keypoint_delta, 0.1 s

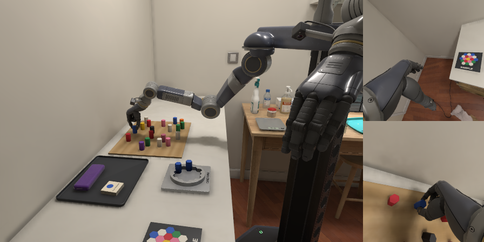R -252 466 1192, 0 100 0, -85 0 53, 8, tips 15 30 124, 16 62 126, 6 44 71, -10 40 63, -21 39 57. L 213 169 374, 0 100 0, 79 0 62, 96, tips 15 12 123, 21 -106 124, 4 -106 125, -13 -107 122, -28 -104 102. Base. Camera 522, 0 34 94, 100 1 0

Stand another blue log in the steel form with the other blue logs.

R501464499493500504506500495t501512497i502489496m500500498r500500498l501501498 L500500500500500500500500500 B500500500
